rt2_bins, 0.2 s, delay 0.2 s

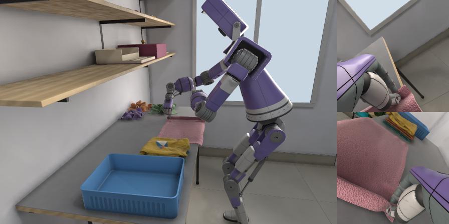R 514 -183 22, 0 0 -100, 4 100 0, 0, tips 15 39 123, 16 56 124, 7 45 62, -10 44 56. L 287 -197 23, -1 0 -100, -5 100 0, 0, tips 17 -39 123, 18 -55 124, 7 -45 62, -11 -43 55. Base. Camera 181 1299 569, 21 -92 -32, -98 -21 -3

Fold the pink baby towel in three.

0 128 132 136 127 128 128 255 128 128 128 128 128 128 128 128 128 128 128 128 128 132 136 127 127 127 255 128 128 128 128 128 128 128 128 128 128 128 128 128 128 128
